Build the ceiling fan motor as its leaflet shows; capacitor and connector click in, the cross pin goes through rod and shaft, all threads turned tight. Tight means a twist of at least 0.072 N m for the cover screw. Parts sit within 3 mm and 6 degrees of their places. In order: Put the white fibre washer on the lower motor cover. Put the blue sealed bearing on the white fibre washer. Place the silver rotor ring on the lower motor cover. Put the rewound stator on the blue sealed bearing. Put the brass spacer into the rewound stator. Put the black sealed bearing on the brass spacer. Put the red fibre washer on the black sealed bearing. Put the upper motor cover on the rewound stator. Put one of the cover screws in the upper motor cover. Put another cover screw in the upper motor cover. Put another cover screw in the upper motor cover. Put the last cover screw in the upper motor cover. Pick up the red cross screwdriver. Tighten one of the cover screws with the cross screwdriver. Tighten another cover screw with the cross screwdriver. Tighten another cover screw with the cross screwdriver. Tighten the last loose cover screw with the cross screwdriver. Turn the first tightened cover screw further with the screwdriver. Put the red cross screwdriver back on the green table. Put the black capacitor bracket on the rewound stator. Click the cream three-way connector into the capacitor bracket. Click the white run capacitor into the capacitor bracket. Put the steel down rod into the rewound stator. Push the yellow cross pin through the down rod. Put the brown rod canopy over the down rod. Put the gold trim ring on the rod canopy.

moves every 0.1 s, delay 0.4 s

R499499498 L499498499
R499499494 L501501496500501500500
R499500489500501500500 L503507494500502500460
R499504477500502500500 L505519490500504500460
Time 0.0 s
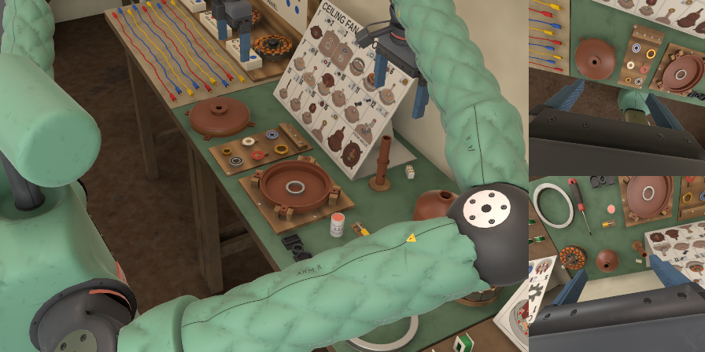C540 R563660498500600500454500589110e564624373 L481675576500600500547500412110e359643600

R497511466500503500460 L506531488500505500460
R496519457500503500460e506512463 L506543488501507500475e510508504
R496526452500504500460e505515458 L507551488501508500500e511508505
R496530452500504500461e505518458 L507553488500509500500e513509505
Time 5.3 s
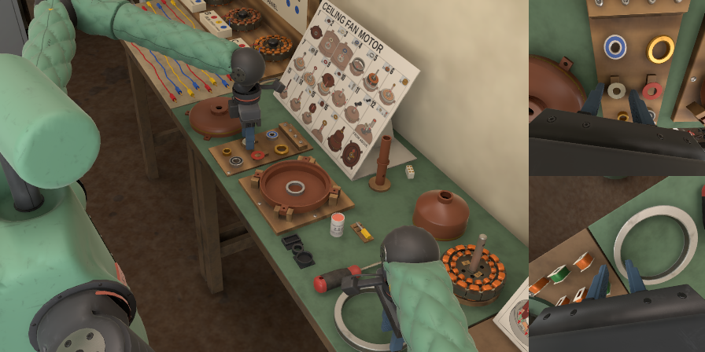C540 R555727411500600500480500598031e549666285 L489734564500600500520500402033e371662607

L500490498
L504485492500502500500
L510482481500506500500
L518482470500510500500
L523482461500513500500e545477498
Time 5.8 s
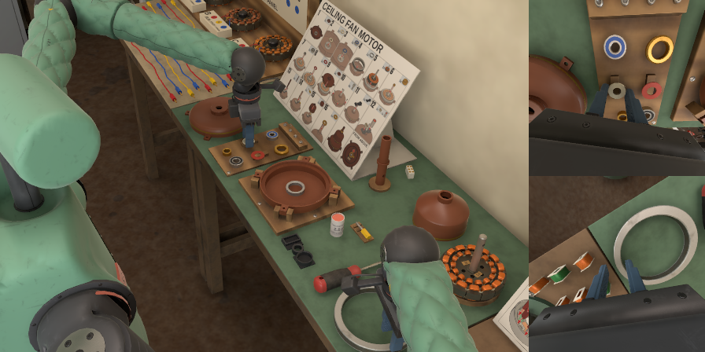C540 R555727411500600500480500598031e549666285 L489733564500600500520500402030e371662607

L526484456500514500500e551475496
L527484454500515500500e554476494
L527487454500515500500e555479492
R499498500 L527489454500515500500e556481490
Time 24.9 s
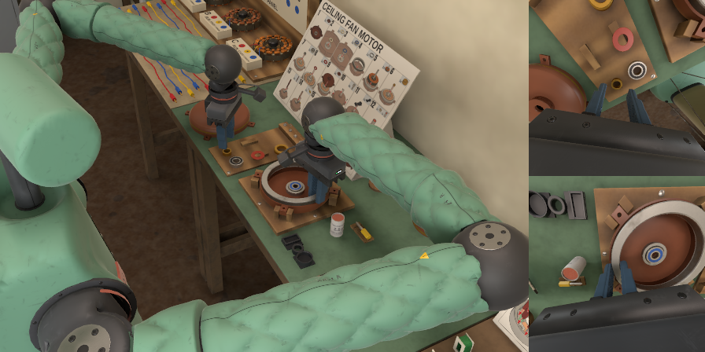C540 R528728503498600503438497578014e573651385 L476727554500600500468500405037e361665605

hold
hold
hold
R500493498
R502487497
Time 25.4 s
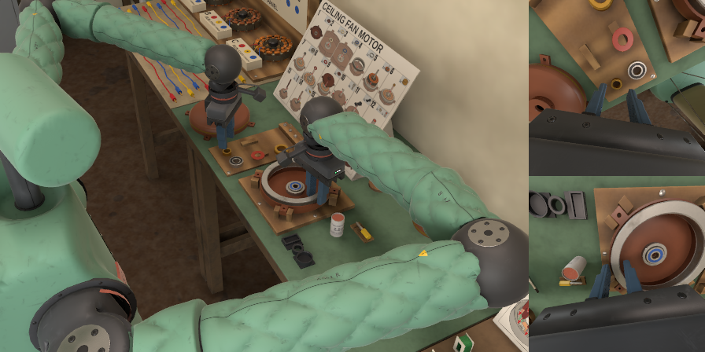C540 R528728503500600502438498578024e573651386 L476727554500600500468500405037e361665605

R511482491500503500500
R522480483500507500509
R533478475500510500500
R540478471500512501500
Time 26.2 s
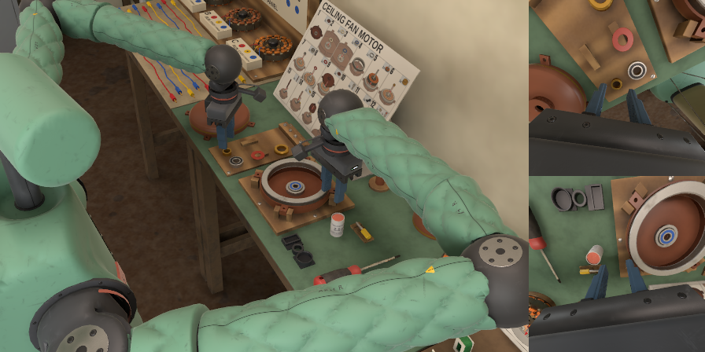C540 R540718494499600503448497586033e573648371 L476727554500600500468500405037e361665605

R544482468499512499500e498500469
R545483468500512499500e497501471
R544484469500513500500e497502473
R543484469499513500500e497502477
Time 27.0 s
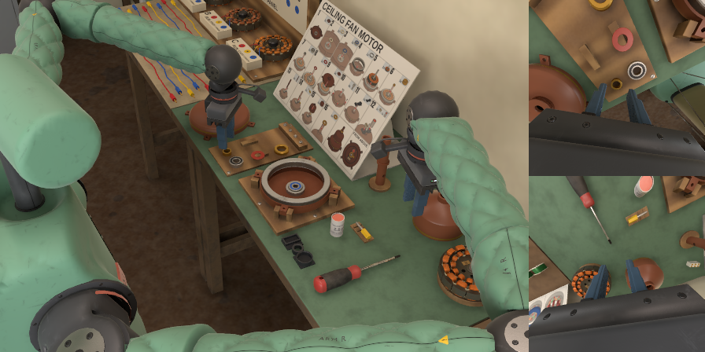C540 R576704469499600501482499598033e570645342 L476727554500600500468500405037e361665605

R531497477500509500500
R523499483499506500500
R513500490499504499500
R508500493
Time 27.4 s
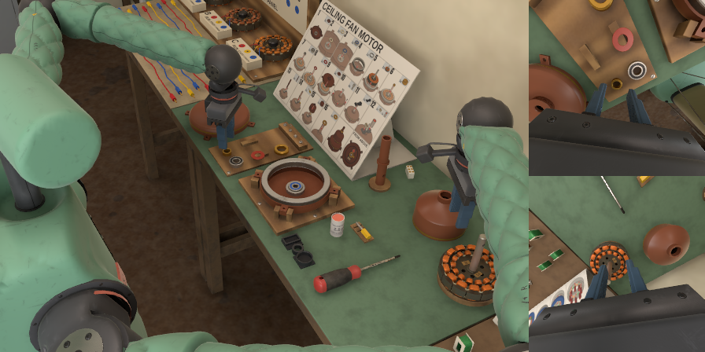C540 R594700456500600501499499600033e568646332 L476727554500600500468500405037e361665605

hold
hold
hold
hold
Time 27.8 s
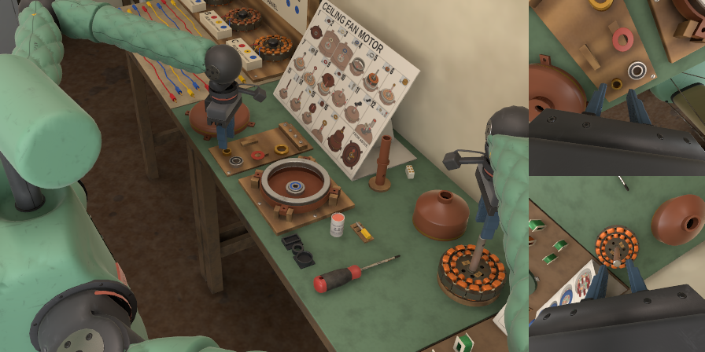C540 R601700451500600500506500600033e568647329 L476727554500600500468500405037e360665605

hold
R500503499
R500509499
R499518499e503506504
R499523499
R499523500
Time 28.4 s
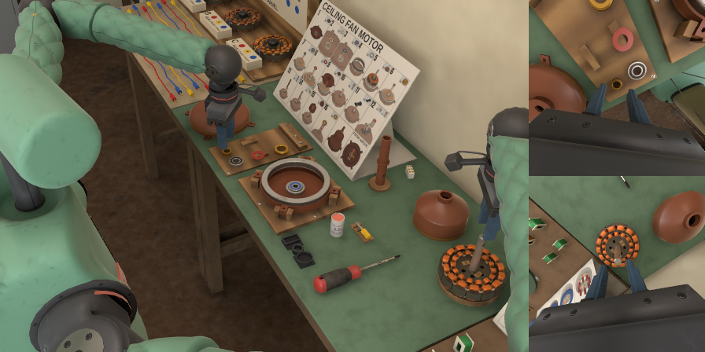C540 R601701451501600500506500600033e568647329 L476727554500600500468500405037e360665605

R499519500
R499511499501500501500
R499505499
R499501499
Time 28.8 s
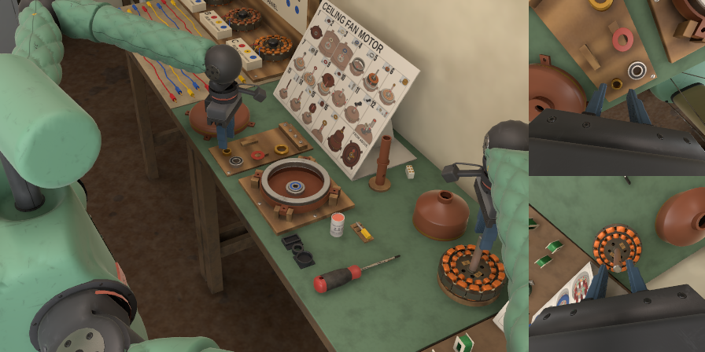C540 R601710451501600500506500600033e569650329 L476727554500600500468500405037e361665605

R499500499
R500499499500500500467
hold
hold
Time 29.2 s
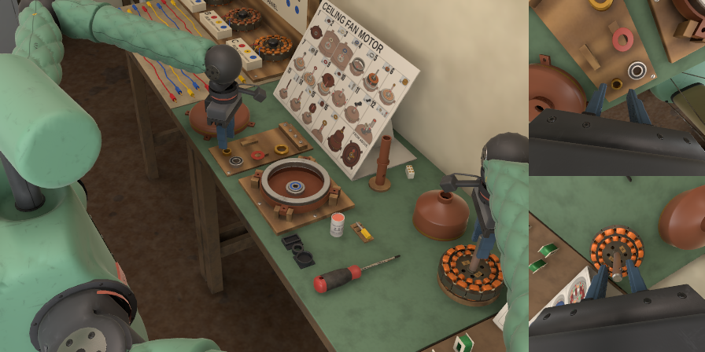C540 R601713452500600500506500600033e569652329 L476727554500600500468500405037e360665605

hold
R499498499
R499493499
R498487499
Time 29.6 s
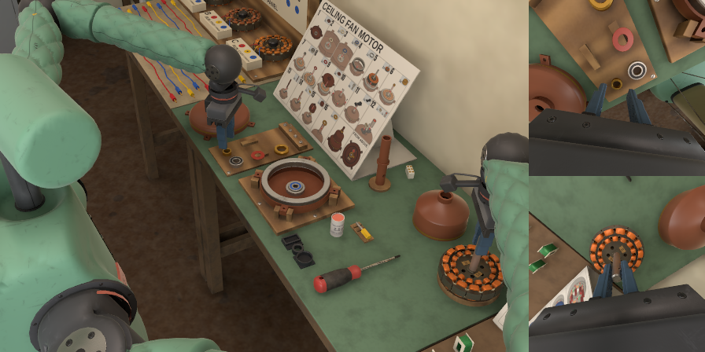C540 R601713452500600500506500600014e569652329 L476727554500600500468500405037e360665605

R494478502
R488470507
R476465517e500483518
R466469524e501483524
R460475531500500499500e503485530
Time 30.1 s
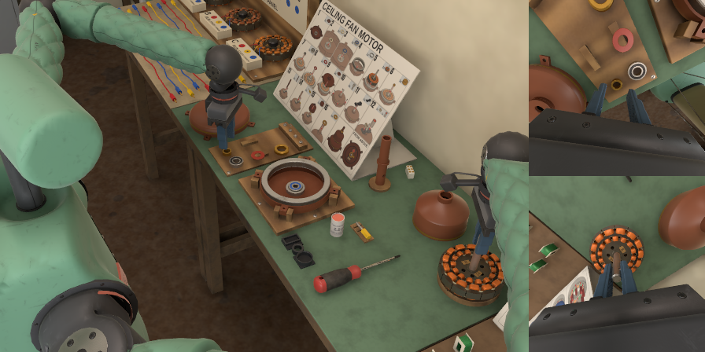C540 R601711452499600500506500600015e569651329 L476727554500600500468500405037e360665605

R457481532e503487532
R457485532e503488534
R456487531e502489535
R456488531e502490536
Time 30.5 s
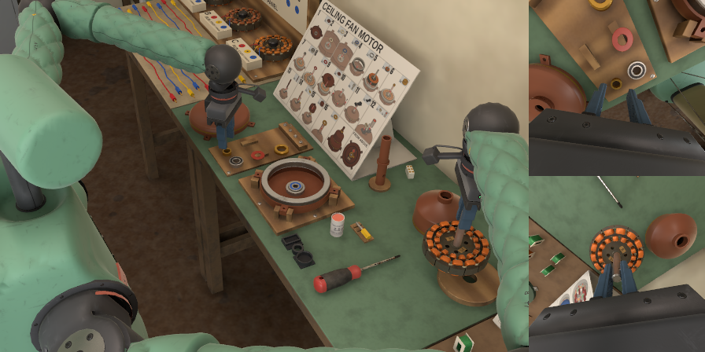C540 R588701461500600500506500600015e569645336 L476727554500600500468500405037e360665605

R456489531e501490538
R456490532e500490541
R456492532e499490541
R456492532e498491543
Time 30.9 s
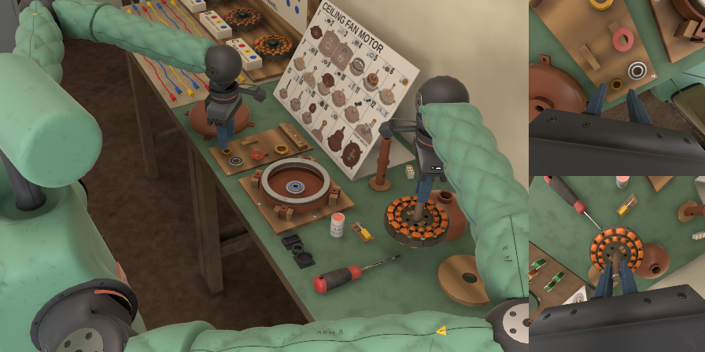C540 R571698475500600500506500600015e569639348 L476727554500600500468500405037e360665605

R456493532e496491544
R456494532e495492546
R456495531e494493546
R455496532e493494548
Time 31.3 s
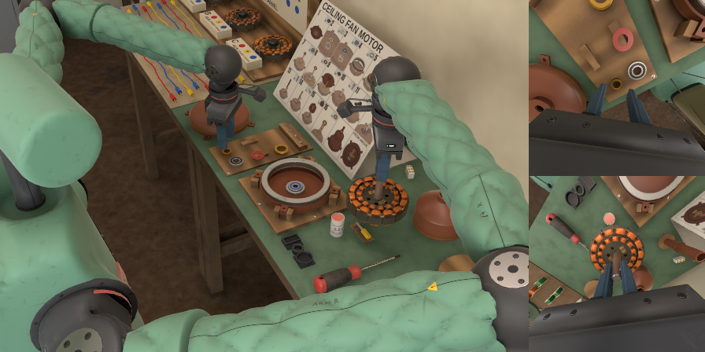C540 R553696489500600500506500600015e569635364 L476727554500600500468500405037e361665605

R456497531e491495548
R459498529e490497546
R463499526e490498542
R472499520e492500534
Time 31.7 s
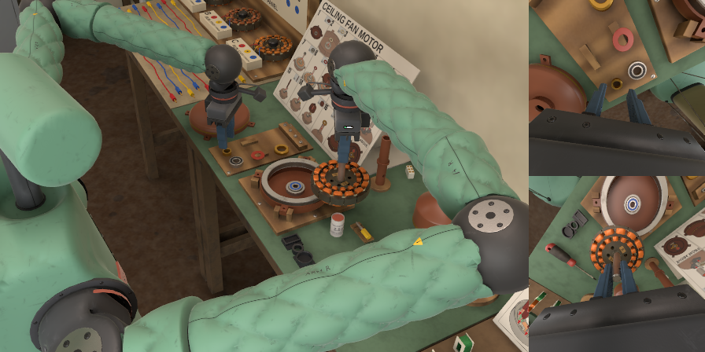C540 R535696503500600500506500600015e566631381 L476727554500600500468500405037e361665605

R481497513e494501525
R489496507e496502517
R494496503e498502511
R498495500e499502507
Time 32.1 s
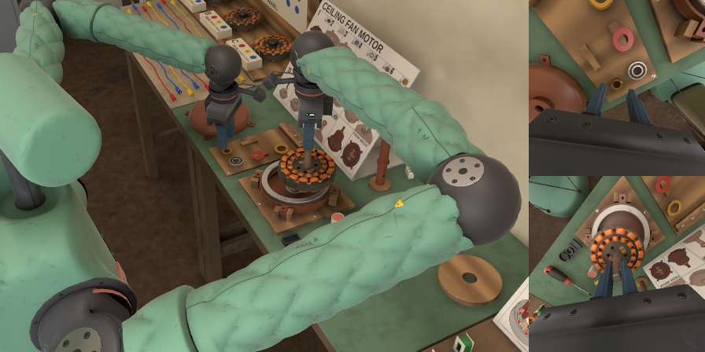C540 R520698515500600500506500600015e563629396 L476727554500600500468500405037e361665605

Re500503505
hold
hold
hold
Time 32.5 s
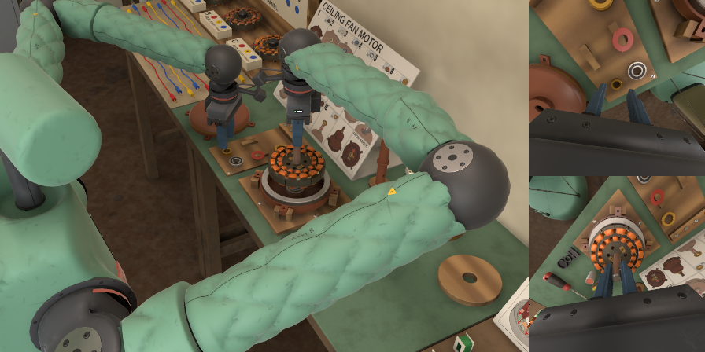C540 R517699517500600500506500600015e562629400 L476727554500600500468500405037e361665605

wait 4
R500500499
R500507499e502508506
R499511498e503511507
R499510498500500501500e503510506
R499508498e502509506
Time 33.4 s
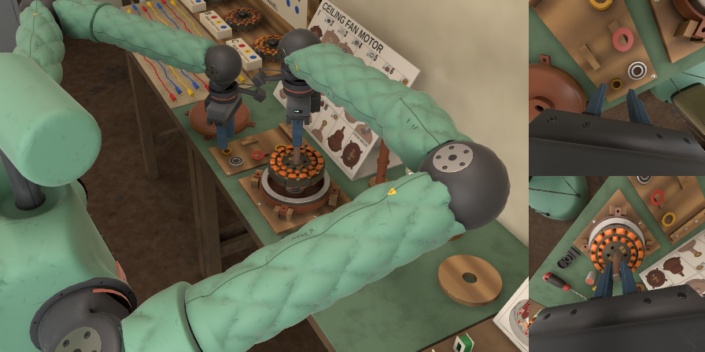C540 R517699517500600500506500600015e562629400 L476727554500600500468500405037e361665605

R500506499e501508507
R499505499e501508507
R499504499e502509506
R499503498e501507506
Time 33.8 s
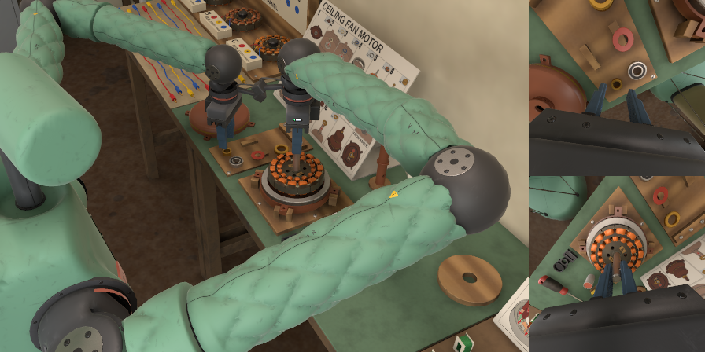C540 R517706517499600500506500600015e563632400 L476727554500600500468500405037e361665605

R500501498e501505504
Re500504505
hold
hold
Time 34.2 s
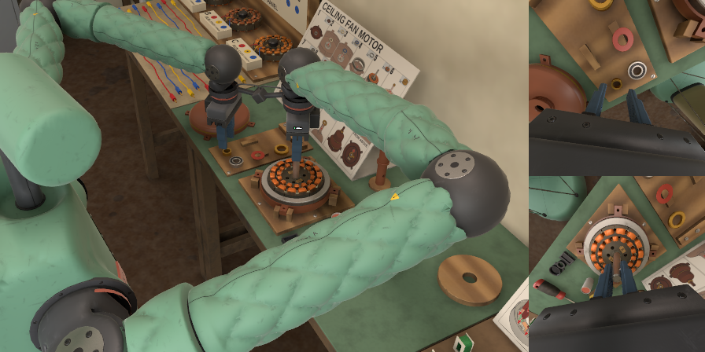C540 R517710517499600500506500600015e564634401 L476727554500600500468500405037e361665605

L500504499
L499510499
L499516499
L499517499
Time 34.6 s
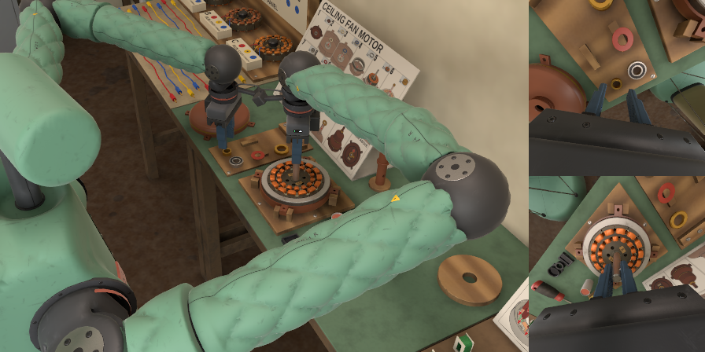C540 R517711517499600500506500600015e564635401 L476727554500600500468500405037e361665605

L499513498
L499507499
hold
hold
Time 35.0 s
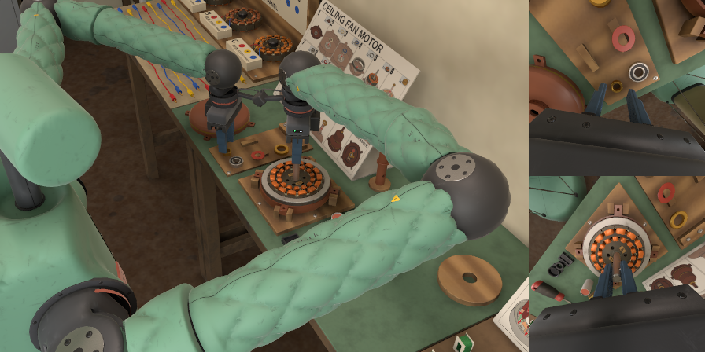C540 R517711517499600500506500600015e564635401 L476732554500600500468500405037e361667606

R499501499500500500515 L500498498500500500481
hold
hold
hold
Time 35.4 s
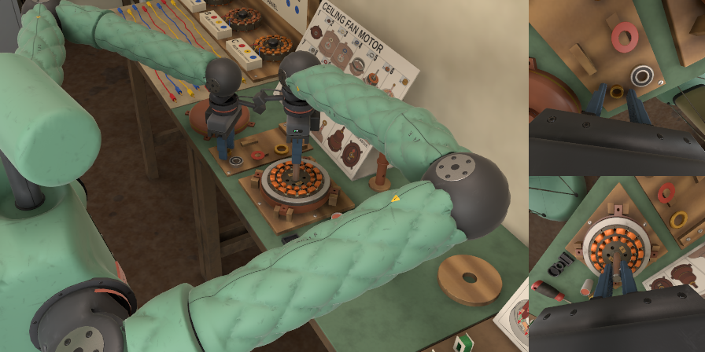C540 R517711517499600500506500600015e564635401 L475736554500600500468500405037e361668606

R500498499
R500492499 L500493499500500500496
R500484498e497495502 L502487497
R500475497e496490499 L510478490500504500500
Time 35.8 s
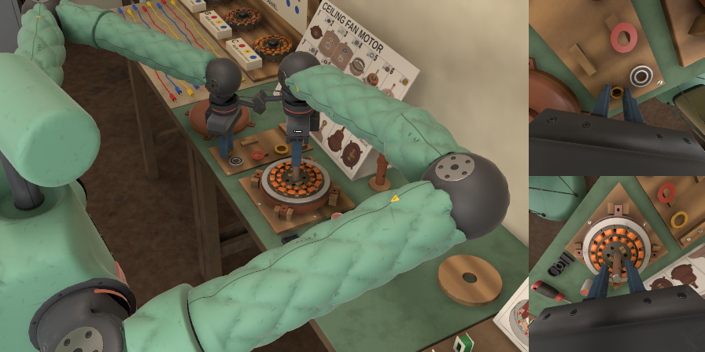C540 R517711517499600500506500600030e564635402 L475735554500600500468500405022e362668606

R501470493 L518471482500508500500
R507474481 L526465476500510500500e540471501
R514482466 L529463473500511500500e543468499
R519485454 L530461472500512500500e545470497
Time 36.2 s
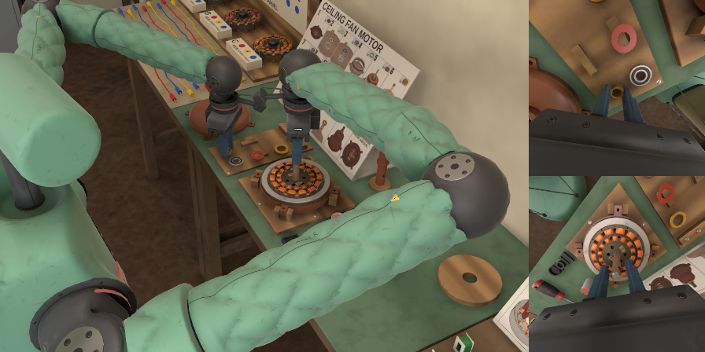C540 R517708517499600500506500600030e563632400 L476733554500600500468500405022e364666606

R520486448 L530461471500512500500e545471495
R521486445 L531462471500512500500e545472494
R521488445 L531464471500512500500e545473492
R521489445 L532466471500512500500e546475490
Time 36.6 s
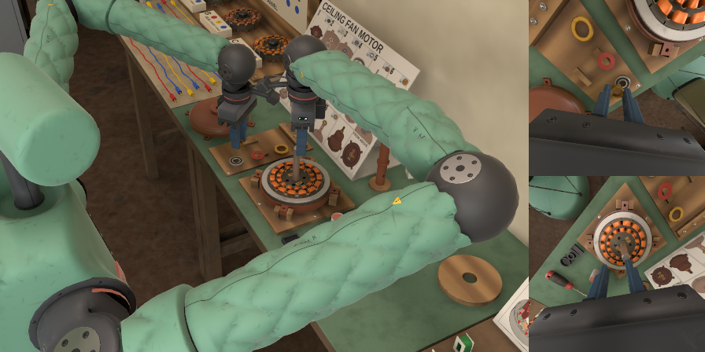C540 R521699508499600500506500600030e565629387 L487719544500600500454500411022e380653605

R521490445 L533467471500511499500e545475488
R522491444500500499500 L532472471500511499500e544479487
R522491444 L530477472500510500500e542482487
R522493445 L524487477500508500500e536490489
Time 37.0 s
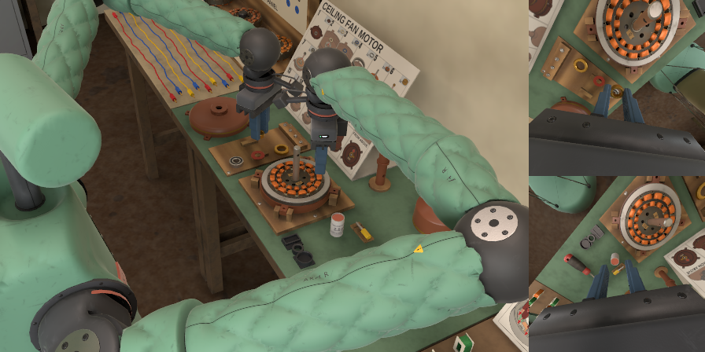C540 R529694486499600501506500600030e567629362 L499704532500600500440500420022e398641602

R522495445 L518493483500506500500e528495492
R521497446 L511498490e520499495
R519498451 L506498494
R514500460 L501498497500501499500
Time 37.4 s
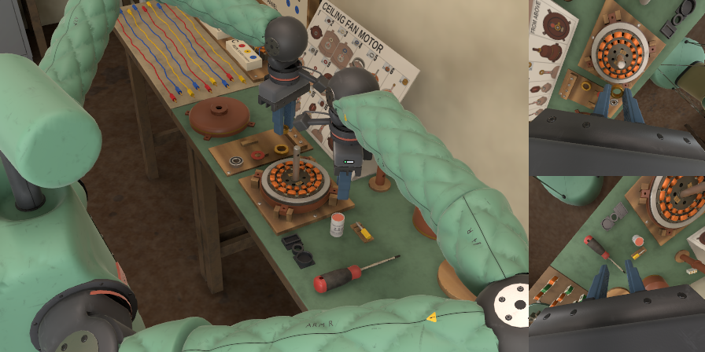C540 R538691463500600501506499600030e565633336 L512694521500600500428500430022e413632596

R510502471499500500500e494512474 L499498499
R506502483 L499499501500500500500
R503500492
R501500497
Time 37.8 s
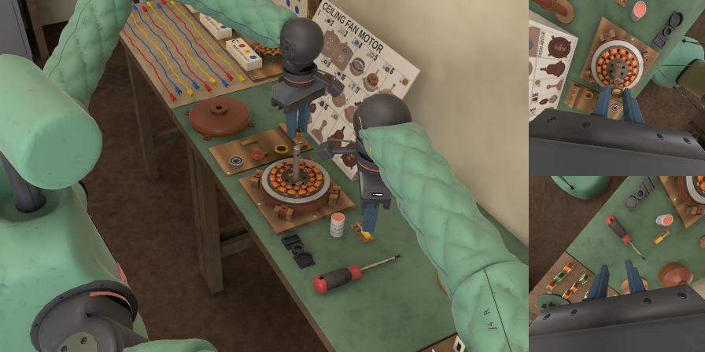C540 R547690442500600501506499600030e560640314 L517693517500600500426500433022e418631595

hold
hold
hold
hold
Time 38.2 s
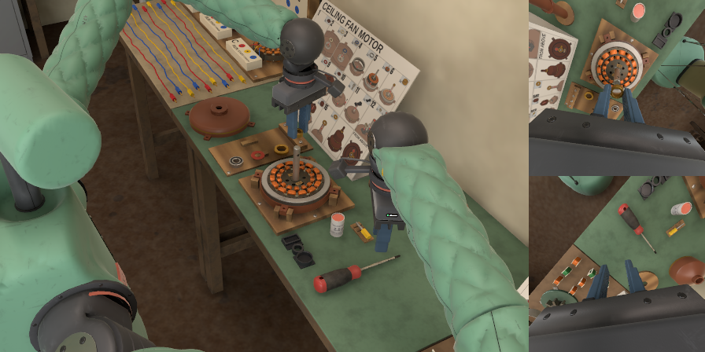C540 R549691435500600500506500600030e558642309 L517693517500600500425500434022e418631595

hold
R498498501 L498499501
hold
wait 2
R499499500 L499505500
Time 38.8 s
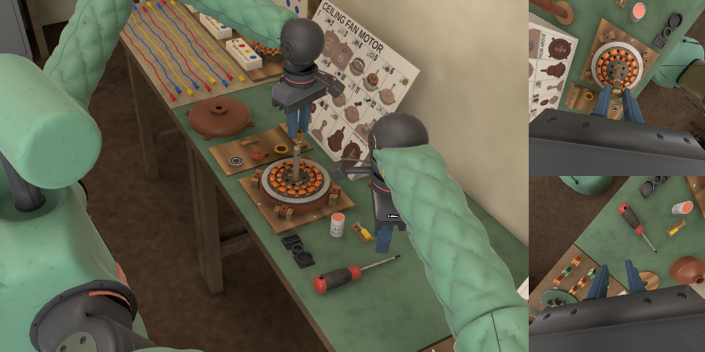C540 R549691435500600500506500600030e558642310 L517693517500600500425500434022e418631595

L498511500
L498517500
L498517500
L498515500
L499513500e505506501
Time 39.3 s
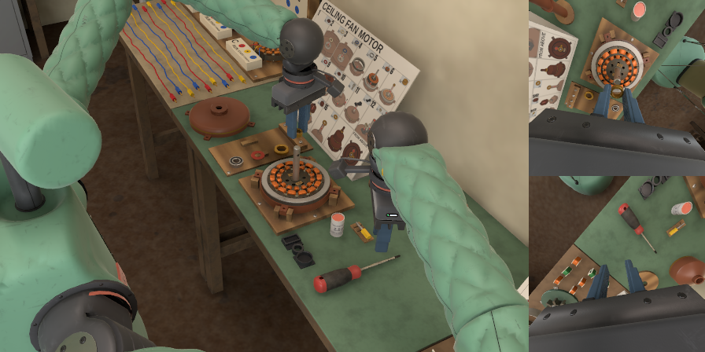C540 R549691435500600500506500600030e558642310 L517695517500600500425500434022e418633595

L499519500e506507501
L499526500e508511502
L499533500e511516503
L499535500e511518504
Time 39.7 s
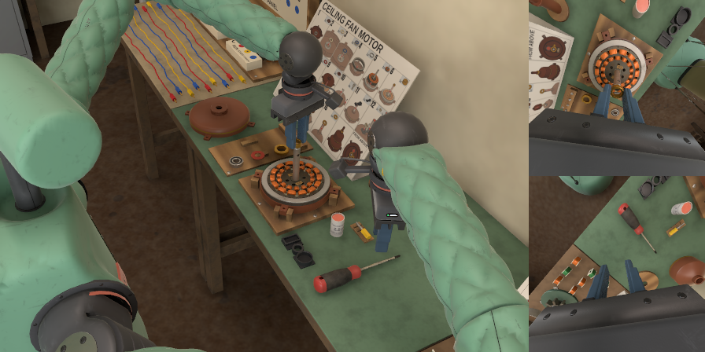C540 R549691435500600500506500600030e558642310 L516702517500600500425500434022e419636596

L499530500500500500505e510515503
L498521500e508510501
L498512500
L499507500
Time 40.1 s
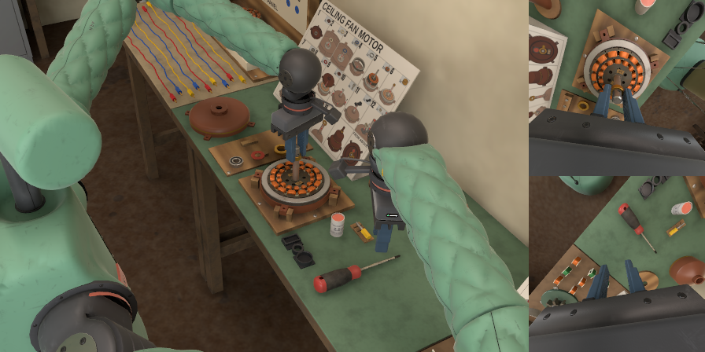C540 R549691435500600500506500600030e558642310 L517713517500600500425500433022e421640597

L499503500
hold
hold
hold
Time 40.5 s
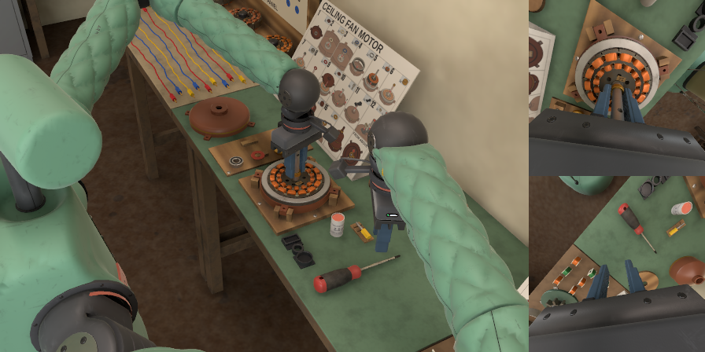C540 R549691435500600500506500600030e558642310 L516722517500600500425500434022e422643598

L499498500500500500510
L499498500500500500509
hold
hold
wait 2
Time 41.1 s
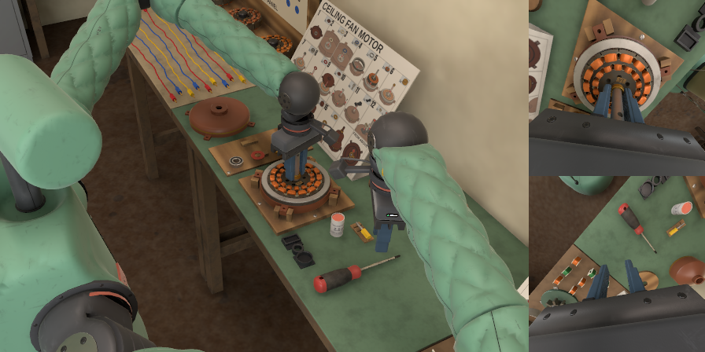C540 R549691435500600500506500600030e558642310 L516723517500600500425500434022e422643598

L499495500
L499490500
L499479500
L499467499
L499459499e496485496
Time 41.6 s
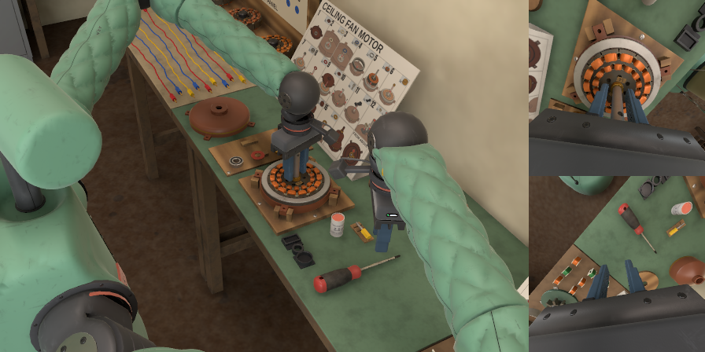C540 R549691435500600500506500600030e558642310 L516722517500600500425500434031e422643598

L499457500e496484495
L496465502500499500500e495489497
L490477507500498500500e488496502
L480494514500497500518e479505507
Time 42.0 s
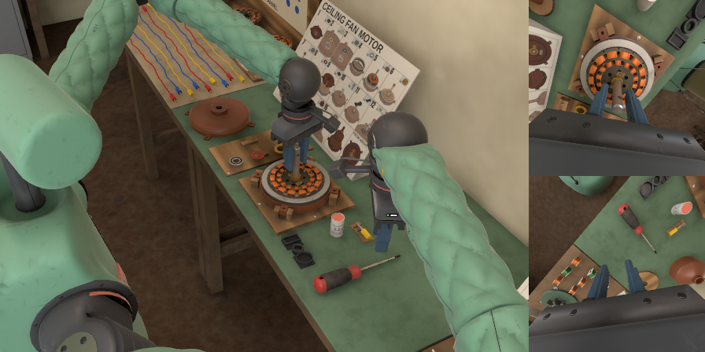C540 R549691435500600500506500600030e558642310 L516710517500600500425500434031e420639597

L471509522500495500500e469515512
L465521526500493500500e463522514
L463527527500492500500e460526514
L462531527500492500500e458529513
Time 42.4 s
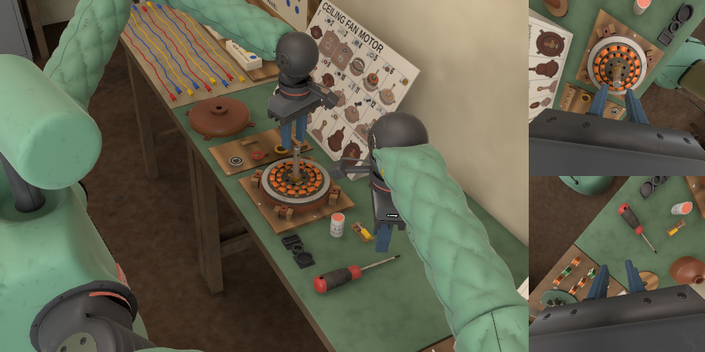C540 R549691435500600500506500600030e558642310 L513701520500600500427500432032e413636597

L463532526500492500500e458529511
L466530525500493500500e461528508
L468528523500493500500e462527506
L473522519500494500500
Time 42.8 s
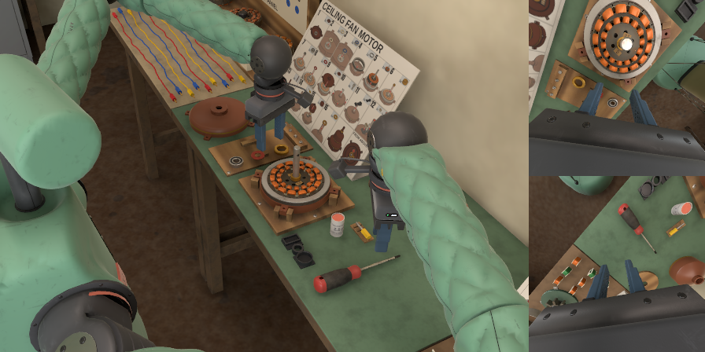C540 R549691435500600500506500600030e558642310 L498712531500600500435500424049e395646603

L479517514501495501500
L486510509501497501500
L493505505
L497502502500499500500
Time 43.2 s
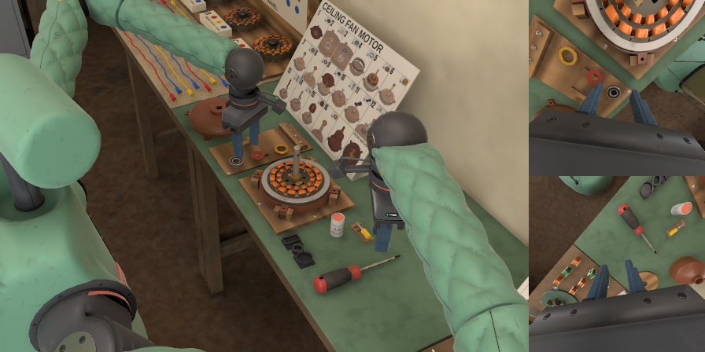C540 R549691436500600500506500600030e558642310 L486724541501600499442500418049e378657606

hold
L499498499
hold
hold
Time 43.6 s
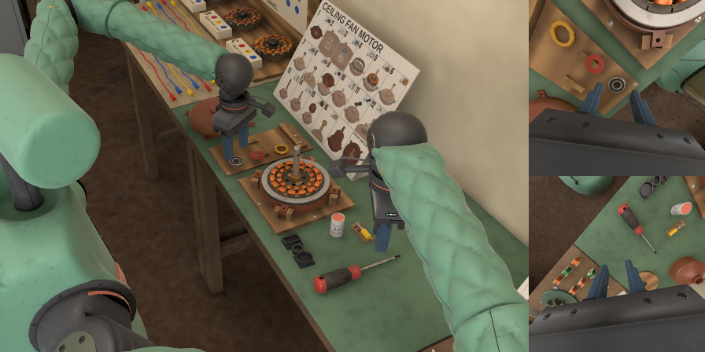C540 R549691436500600500506500600030e558642310 L482727544500600500445500417049e373660606

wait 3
L500498498
hold
hold
L500499499
hold
L500500499
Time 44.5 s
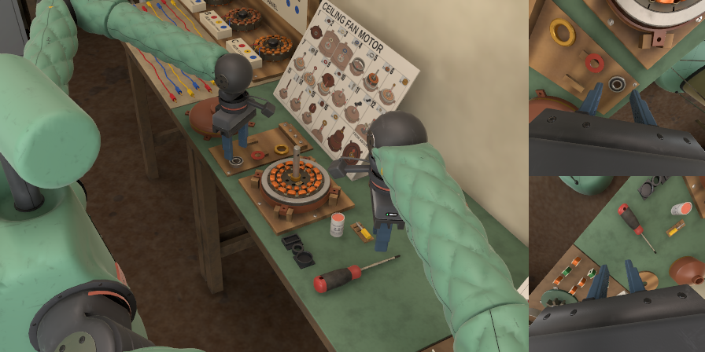C540 R549691436500600500506500600030e558642310 L482727544500600500445500416049e373660606

L500504499
L499510499
L499515499
L498518499
L499514499
L499508499e506498500
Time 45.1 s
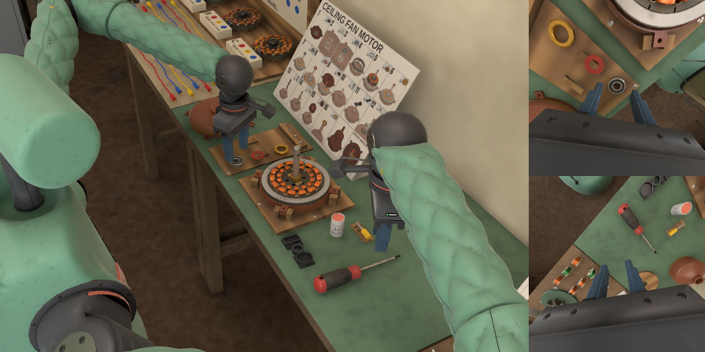C540 R549691436500600500506500600030e558642310 L482729544500600500445500416049e374661607

Le505497500
hold
hold
hold
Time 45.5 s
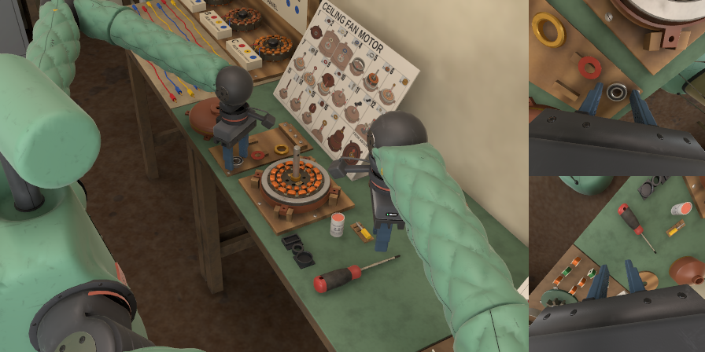C540 R549691436500600500506500600030e558642310 L482736544500600500445500416049e374662607

L500499499500500500481
hold
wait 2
L500495499
L500489499500500500495
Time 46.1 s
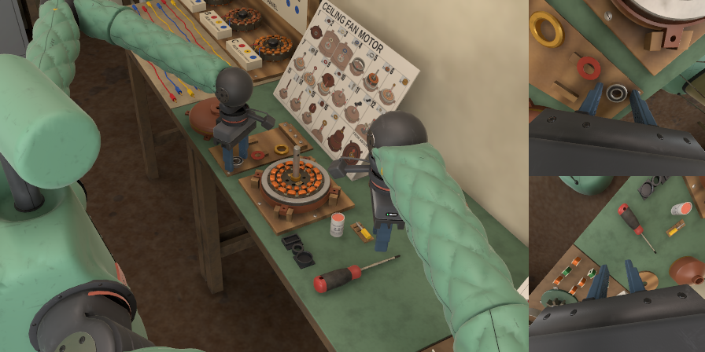C540 R549691436500600500506500600030e558642310 L482736544500600500445500416039e374662607

L505480495
L514471488
L523464482e535474497
L527459478e540469495
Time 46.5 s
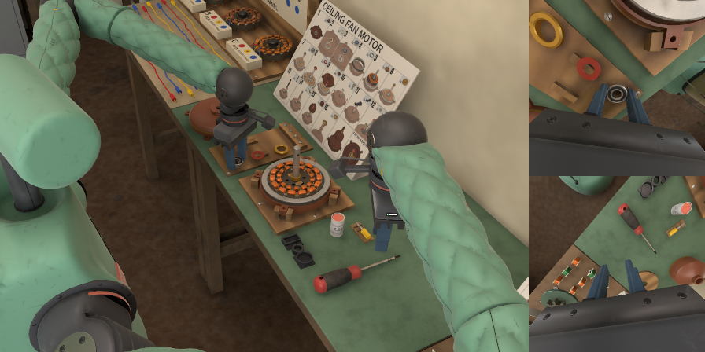C540 R549691436500600500506500600030e558642310 L482735544500600500445500416034e374662607

L528457477e540469493
L529457477e541471492
L530456476e542471490
L531459475e542471488
